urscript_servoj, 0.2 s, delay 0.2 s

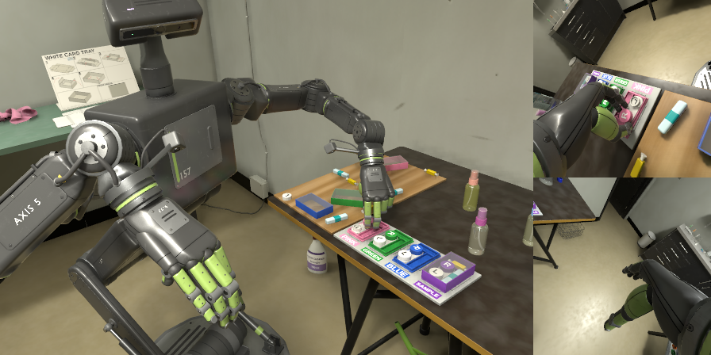R joints 46 75 -12 131 77 -98 43, 380 -328 249, 0 0 -100, 100 0 0, 96, tips 15 -12 123, 21 106 124, 4 106 125, -13 107 122, -28 104 102. L joints 50 73 -62 114 91 -51 -26, 409 254 34, 0 0 -100, -52 86 0, 30, tips 15 -24 124, 24 -69 125, 6 -68 125, -9 -41 57, -22 -40 52. Torso joints 301. Base. Camera 709 -628 620, -51 74 -44, 84 53 -8
servoj([0.8080, 1.3081, -0.2041, 2.2794, 1.3506, -1.7120, 0.7421]) # right
rq_move(0) # right
set_thumb([0.015, -0.012, 0.123]) # right
set_index([0.021, 0.106, 0.124]) # right
set_middle([0.004, 0.106, 0.125]) # right
set_ring([-0.013, 0.107, 0.122]) # right
set_little([-0.028, 0.104, 0.102]) # right
servoj([0.8723, 1.2807, -1.0823, 1.9938, 1.5933, -0.8826, -0.4610]) # left
rq_move(176) # left
set_thumb([0.015, -0.024, 0.124]) # left
set_index([0.024, -0.069, 0.125]) # left
set_middle([0.006, -0.068, 0.125]) # left
set_ring([-0.009, -0.041, 0.057]) # left
set_little([-0.022, -0.040, 0.052]) # left
set_torso([0.301])
set_base([0.000, 0.000, 0.0000])

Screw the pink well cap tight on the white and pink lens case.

servoj([0.8596, 1.3083, -1.0880, 2.0554, 1.4514, -0.8343, -0.2211]) # left
rq_move(168) # left
set_index([0.024, -0.070, 0.125]) # left
set_middle([0.006, -0.070, 0.125]) # left
set_ring([-0.010, -0.040, 0.065]) # left
set_little([-0.021, -0.039, 0.055]) # left
set_base([0.000, 0.000, -0.0001])
